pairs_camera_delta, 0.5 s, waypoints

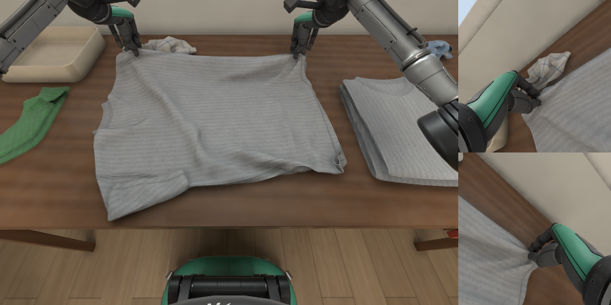R 207 -315 590, 0 49 87, -9 -87 49, 0, tips 15 37 125, 21 51 126, 6 52 126, -13 47 122, -28 49 109. L -278 -309 563, 0 47 88, -1 88 -47, 0, tips 15 -38 125, 21 -53 126, 8 -52 126, -12 -47 122, -28 -49 109. Base. Head 0 45. Camera 1198, 0 -54 -84

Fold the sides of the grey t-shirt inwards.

R: position x=+14 y=+22 z=-35 rotation rx=+0.9 ry=+1.2 rz=+1.7 thumb thumb_x=+7 thumb_y=+43 thumb_z=-25 index index_x=-3 index_y=-26 index_z=-14 middle middle_x=-1 middle_y=-14 middle_z=-8 ring ring_x=+0 ring_y=+0 ring_z=+0 little little_x=+0 little_y=+0 little_z=+0 | L: position x=+3 y=+20 z=-43 rotation rx=-0.4 ry=-0.7 rz=-1.0 thumb thumb_x=+6 thumb_y=-45 thumb_z=-26 index index_x=-3 index_y=+27 index_z=-14 middle middle_x=-3 middle_y=+13 middle_z=-7 ring ring_x=+0 ring_y=-1 ring_z=+0 little little_x=+0 little_y=-1 little_z=+0 | base forward=+0 left=+0 turn_left=+0.0 | head pan=-0.6 tilt=-0.3
